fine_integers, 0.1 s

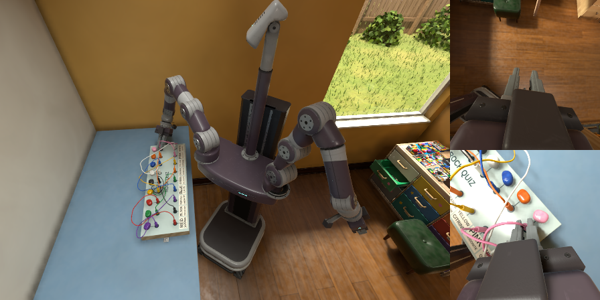R 30 -551 73, 62 10 -77, 16 -99 0, 11. L 110 530 281, -30 55 -78, 87 50 1, 25. Base. Camera 712 248 1043, -63 -32 -70, -50 87 5
2960,-55148,7306,-29037,-2301,-10350,1116,11039,52974,28144,-12600,-21926,-4584,2484,0,0,0

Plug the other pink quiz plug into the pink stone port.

3023,-55195,6430,-29046,-2303,-10288,0,11045,52970,28163,-12601,-21921,-4579,2484,4,-4,-3
